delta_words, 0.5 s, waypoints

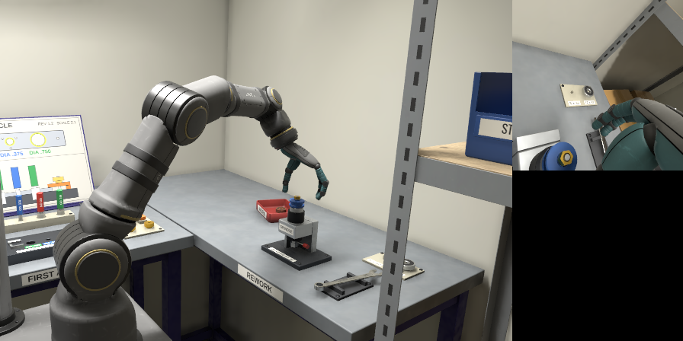R 119 298 1025, -5 100 4, 95 6 -30, 65, tips 13 -1 105, 20 75 105, 5 78 105. Base. Camera 466, 1 24 97, 100 -4 0

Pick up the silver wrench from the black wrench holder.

R right 35 down 33 near 61 tipaway 8 cw 17 tipleft 11 close 42t500522500i500478500m500477500 B500500500
